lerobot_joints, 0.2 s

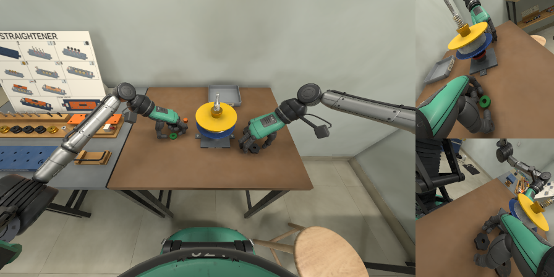R joints 84 63 -91 105 115 -61 -69, 424 -168 839, -1 0 -100, -17 98 0, 58, tips 15 10 124, 23 84 125, 6 83 125, -10 40 66, -21 39 60. L joints 43 38 -34 93 81 -81 -40, 484 135 820, -17 -5 -98, -27 96 0, 25, tips 16 -19 106, 17 -74 108, 7 -43 75, -10 -40 66, -22 -39 60. Torso joints 227. Base. Head 0 45. Camera 142 0 1269, 60 0 -80, 0 -100 0
{"right_j1.pos": 84.2, "right_j2.pos": 62.9, "right_j3.pos": -91.4, "right_j4.pos": 105.3, "right_j5.pos": 115.5, "right_j6.pos": -61.3, "right_j7.pos": -69.0, "right_grip.pos": 60, "right_thumb_x.pos": 14.8, "right_thumb_y.pos": 10.5, "right_thumb_z.pos": 124.3, "right_index_x.pos": 23.4, "right_index_y.pos": 83.6, "right_index_z.pos": 125.1, "right_middle_x.pos": 6.3, "right_middle_y.pos": 83.4, "right_middle_z.pos": 125.3, "right_ring_x.pos": -9.8, "right_ring_y.pos": 40.5, "right_ring_z.pos": 66.2, "right_little_x.pos": -21.1, "right_little_y.pos": 38.9, "right_little_z.pos": 59.8, "left_j1.pos": 42.8, "left_j2.pos": 37.8, "left_j3.pos": -34.4, "left_j4.pos": 92.6, "left_j5.pos": 80.9, "left_j6.pos": -81.5, "left_j7.pos": -40.5, "left_grip.pos": 26, "left_thumb_x.pos": 16.1, "left_thumb_y.pos": -19.2, "left_thumb_z.pos": 106.3, "left_index_x.pos": 16.7, "left_index_y.pos": -74.1, "left_index_z.pos": 107.8, "left_middle_x.pos": 6.5, "left_middle_y.pos": -43.4, "left_middle_z.pos": 74.6, "left_ring_x.pos": -10.1, "left_ring_y.pos": -40.2, "left_ring_z.pos": 66.3, "left_little_x.pos": -21.5, "left_little_y.pos": -39.1, "left_little_z.pos": 59.9, "t1.pos": 227.2, "forward.pos": 0.0, "left.pos": 0.0, "turn_left.pos": 0.0, "pan.pos": 0.1, "tilt.pos": 45.0}

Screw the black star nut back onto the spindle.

{"right_j1.pos": 83.9, "right_j2.pos": 62.8, "right_j3.pos": -91.4, "right_j4.pos": 105.0, "right_j5.pos": 115.3, "right_j6.pos": -61.0, "right_j7.pos": -69.3, "right_grip.pos": 60, "right_thumb_x.pos": 14.9, "right_thumb_y.pos": 10.2, "right_thumb_z.pos": 124.3, "right_index_x.pos": 23.5, "right_index_y.pos": 83.8, "right_index_z.pos": 125.2, "right_middle_x.pos": 6.4, "right_middle_y.pos": 83.1, "right_middle_z.pos": 125.3, "right_ring_x.pos": -10.6, "right_ring_y.pos": 40.6, "right_ring_z.pos": 66.3, "right_little_x.pos": -21.6, "right_little_y.pos": 38.8, "right_little_z.pos": 59.8, "left_j1.pos": 42.6, "left_j2.pos": 37.6, "left_j3.pos": -34.6, "left_j4.pos": 92.2, "left_j5.pos": 80.7, "left_j6.pos": -81.1, "left_j7.pos": -40.9, "left_grip.pos": 25, "left_thumb_x.pos": 16.1, "left_thumb_y.pos": -18.7, "left_thumb_z.pos": 106.3, "left_index_x.pos": 16.5, "left_index_y.pos": -73.4, "left_index_z.pos": 107.2, "left_middle_x.pos": 6.5, "left_middle_y.pos": -43.0, "left_middle_z.pos": 74.0, "left_ring_x.pos": -10.4, "left_ring_y.pos": -40.3, "left_ring_z.pos": 66.3, "left_little_x.pos": -21.0, "left_little_y.pos": -39.1, "left_little_z.pos": 59.7, "t1.pos": 227.3, "forward.pos": -0.1, "left.pos": -0.1, "turn_left.pos": 0.0, "pan.pos": 0.1, "tilt.pos": 44.9}
